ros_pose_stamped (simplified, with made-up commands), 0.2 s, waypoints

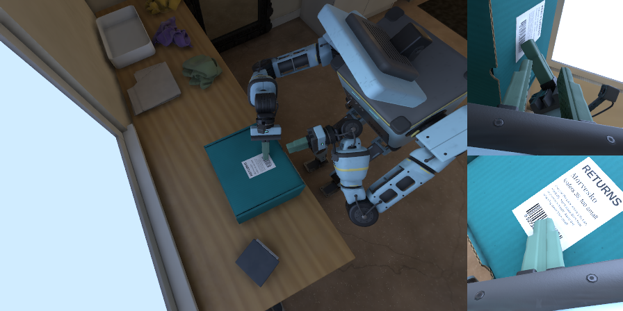R 557 -25 940, 32 63 -71, 90 -44 1, 0. L 472 9 990, 93 -24 -27, 26 -8 96, 30. Base. Camera 761 272 1755, -11 -40 -91, -89 44 -9
right_pose: {position: {x: 0.5571, y: -0.0246, z: 0.9400}, orientation: {x: -0.783, y: -0.489, z: -0.329, w: 0.199}}
right_gripper: {position: 0.0000}
left_pose: {position: {x: 0.4722, y: 0.0086, z: 0.9896}, orientation: {x: 0.633, y: 0.483, z: 0.372, w: 0.477}}
left_gripper: {position: 0.0299}
base: {forward: 0.0000, left: 0.0000, turn_left: 0.000}

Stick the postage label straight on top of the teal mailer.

right_pose: {position: {x: 0.5540, y: -0.0335, z: 0.9611}, orientation: {x: -0.784, y: -0.490, z: -0.325, w: 0.198}}
right_gripper: {position: 0.0150}
left_pose: {position: {x: 0.4722, y: 0.0086, z: 1.0016}, orientation: {x: 0.633, y: 0.483, z: 0.372, w: 0.477}}
left_gripper: {position: 0.0449}
base: {forward: -0.0001, left: 0.0000, turn_left: 0.000}
